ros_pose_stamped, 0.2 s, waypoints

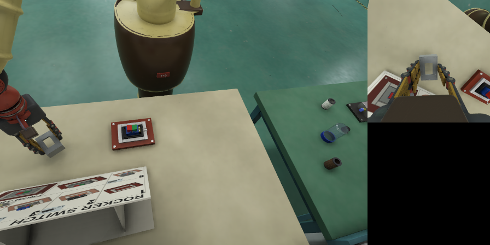R 492 -436 68, 0 0 -100, -52 86 0, 49. Camera 841 -162 665, -47 24 -85, 26 96 12
pose: {position: {x: 0.4921, y: -0.4361, z: 0.0676}, orientation: {x: -0.268, y: 0.963, z: 0.000, w: 0.002}}
gripper: {position: 0.0489}

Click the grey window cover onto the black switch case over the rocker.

pose: {position: {x: 0.4905, y: -0.3937, z: 0.1038}, orientation: {x: -0.351, y: 0.936, z: 0.004, w: 0.000}}
gripper: {position: 0.0386}
